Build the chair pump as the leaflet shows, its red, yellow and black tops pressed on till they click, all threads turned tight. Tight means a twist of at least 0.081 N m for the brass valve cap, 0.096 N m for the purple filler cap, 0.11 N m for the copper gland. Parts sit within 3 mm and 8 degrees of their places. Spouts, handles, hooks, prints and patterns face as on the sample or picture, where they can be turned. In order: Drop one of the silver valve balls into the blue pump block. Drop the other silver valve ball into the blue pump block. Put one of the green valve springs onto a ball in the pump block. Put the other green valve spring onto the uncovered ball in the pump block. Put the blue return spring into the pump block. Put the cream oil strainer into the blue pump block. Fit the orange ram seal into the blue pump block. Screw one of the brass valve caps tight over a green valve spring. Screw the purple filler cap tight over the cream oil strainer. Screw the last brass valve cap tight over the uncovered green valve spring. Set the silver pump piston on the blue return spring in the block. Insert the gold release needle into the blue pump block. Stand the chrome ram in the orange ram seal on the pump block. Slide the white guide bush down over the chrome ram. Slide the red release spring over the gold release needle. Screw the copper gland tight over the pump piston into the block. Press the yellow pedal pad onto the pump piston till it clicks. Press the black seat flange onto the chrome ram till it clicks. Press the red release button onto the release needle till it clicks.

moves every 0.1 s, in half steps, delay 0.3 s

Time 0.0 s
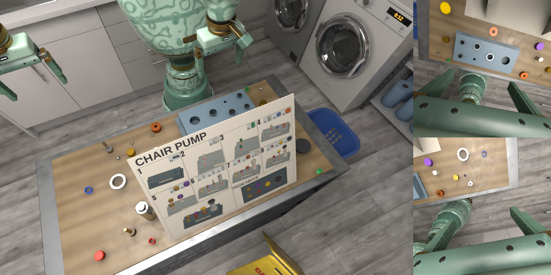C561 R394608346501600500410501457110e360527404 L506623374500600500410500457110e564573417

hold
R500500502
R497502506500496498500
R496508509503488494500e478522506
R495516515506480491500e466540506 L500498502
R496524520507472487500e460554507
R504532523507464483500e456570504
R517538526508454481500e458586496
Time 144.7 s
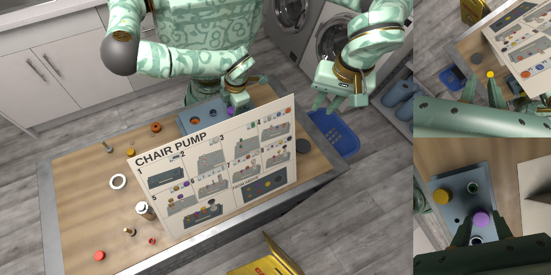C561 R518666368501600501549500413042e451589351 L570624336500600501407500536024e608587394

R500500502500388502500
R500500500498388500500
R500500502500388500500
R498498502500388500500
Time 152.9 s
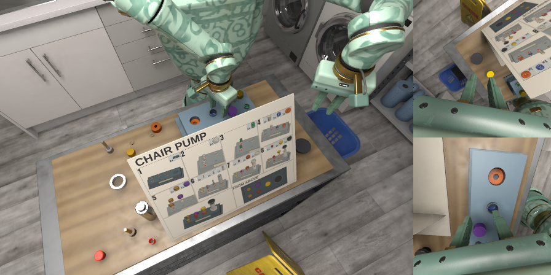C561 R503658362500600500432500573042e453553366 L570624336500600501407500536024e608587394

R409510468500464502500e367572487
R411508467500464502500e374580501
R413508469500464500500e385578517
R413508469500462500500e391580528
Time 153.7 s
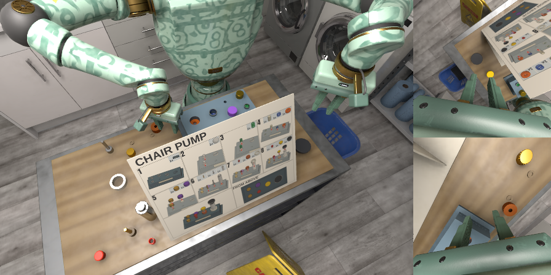C561 R462662347501600501403501526042e400577365 L570624336500600501407500536024e608588394

R405518466500466502500e448540548
R413524469498472502500
R439532478498480502500
R472532489500488502500
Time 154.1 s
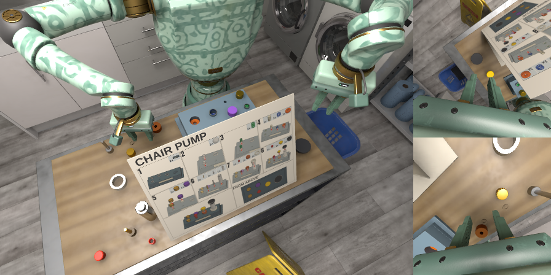C561 R441665339502600501400502498042e383588376 L570623336500600501407500536024e608588394

R490520496
hold
hold
hold
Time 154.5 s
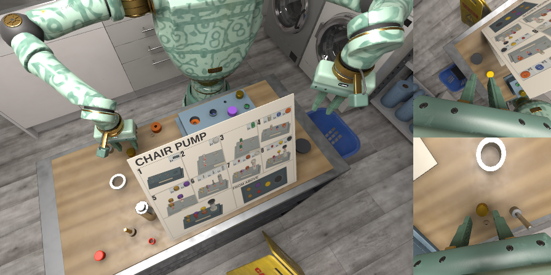C561 R430671335501600501401501485042e378594381 L570624336500600501407500536024e608587394

hold
hold
R502516496
R504530494498500498500
R502532496
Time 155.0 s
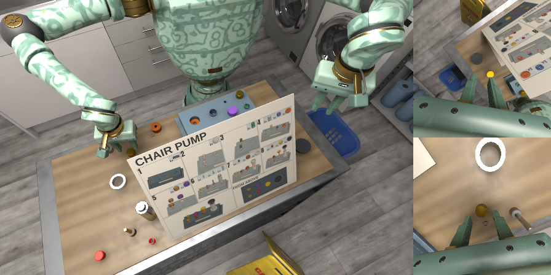C561 R430672335501600500401501485042e378594381 L570624336500600501407500536024e608587394

R500524500
R500514502
hold
hold
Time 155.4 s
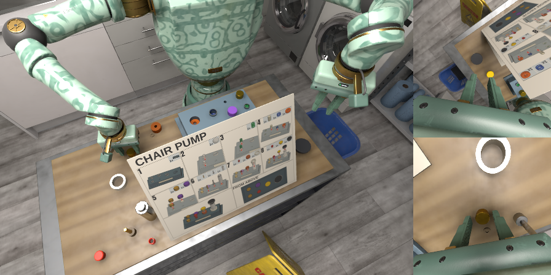C561 R430677334501600500401501485042e379596380 L570624336500600501407500536024e608587394

R500498502500500500479
hold
hold
hold
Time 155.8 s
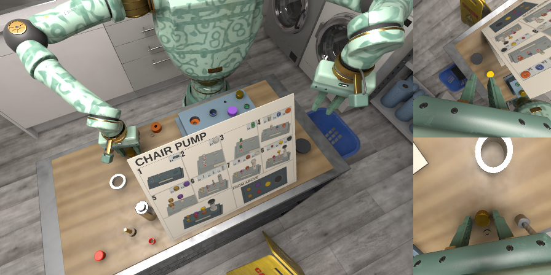C561 R430679334501600500401501485040e380596379 L570624336500600501407500536024e608587394

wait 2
R502480500500488500500
R502458500498474500500
R504442506498454498500
R506434512498438498500
R511438520496432498500
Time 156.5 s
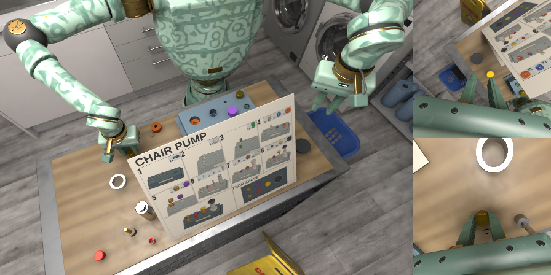C561 R430677334501600500402501481027e379596380 L570624336500600501407500536024e608587394

R517446527496430498500
R523464535496432500500
R526480539496434500500
R528496545496432500500e496500506
